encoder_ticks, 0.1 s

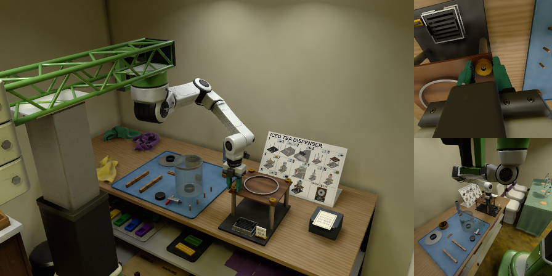R joints -7 87 122 113 -74 -62 70, 571 -242 170, -1 0 -100, 1 100 0, 36. Torso joints 615. Base. Camera -685 -869 1073, 77 47 -42, 51 -86 -2
1966,3040,3438,3334,1211,1346,2845,36,615,0,0,2048

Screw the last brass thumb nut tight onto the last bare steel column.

1943,3006,3408,3338,1233,1300,2556,36,615,0,0,2048
